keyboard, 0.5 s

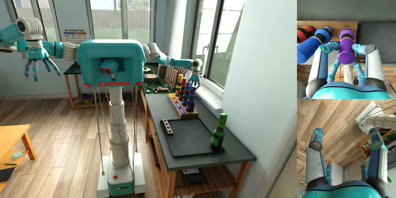R -511 245 760, 0 100 0, 99 0 15, 126, tips 0 -73 123, 72 0 123, 0 72 123, -72 0 123. L 397 522 1301, -1 100 1, 81 1 -59, 40, tips 0 27 123, 27 0 123, 0 -26 123, -26 0 123. Base. Camera 793, 1 44 90, 100 -2 0

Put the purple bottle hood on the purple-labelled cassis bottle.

L> d2 r50 s10 z29 thumb 0 14 0 index 15 0 0 middle 0 -15 0 ring -16 0 0
